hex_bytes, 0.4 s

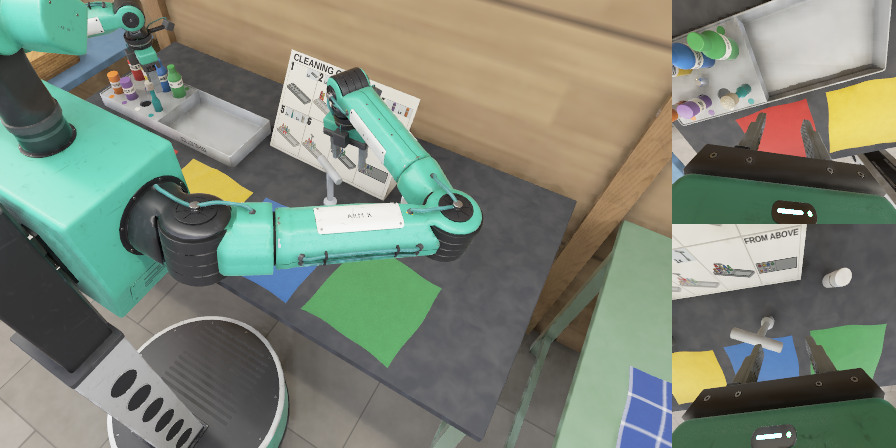R 33 785 808, 3 100 4, 85 0 -52, 62. L -527 799 1133, 0 100 0, 53 0 -85, 52. Base. Camera 1008, 0 79 61, 100 0 0

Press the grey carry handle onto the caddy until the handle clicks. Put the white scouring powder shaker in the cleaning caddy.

93B9F68447F87CD876701983B197F87FE7FF9EC871800800800
